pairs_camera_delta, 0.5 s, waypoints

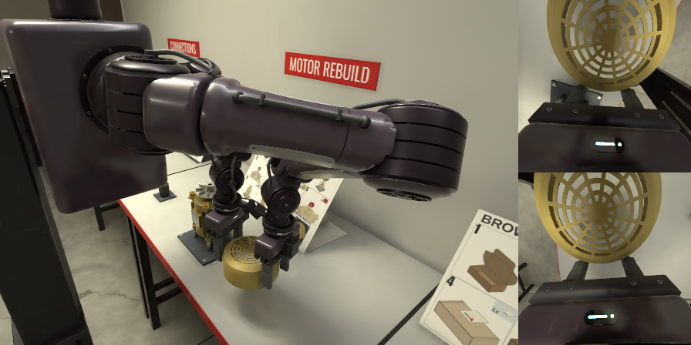R 40 234 718, -1 90 44, 60 -34 72, 60. L -78 194 796, -2 90 44, -60 34 -73, 60. Base. Camera 635, 2 -90 -43

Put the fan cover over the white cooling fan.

R: position x=-28 y=-108 z=+15 rotation rx=-0.2 ry=-0.5 rz=+0.0 grip=-1 | L: position x=-28 y=-103 z=+6 rotation rx=-0.1 ry=+0.1 rz=+0.0 grip=-1 | base forward=+0 left=+0 turn_left=+0.0
